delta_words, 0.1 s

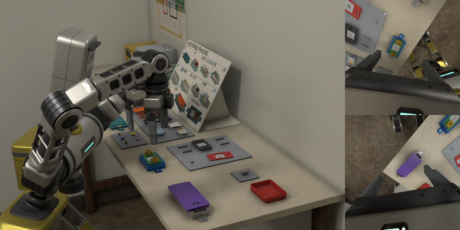R -70 638 1520, 0 100 0, 24 0 97, 110. L -121 703 1762, 0 100 0, -80 0 -60, 110. Base. Camera 873, -2 36 93, 100 5 0

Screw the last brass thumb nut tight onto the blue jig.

done
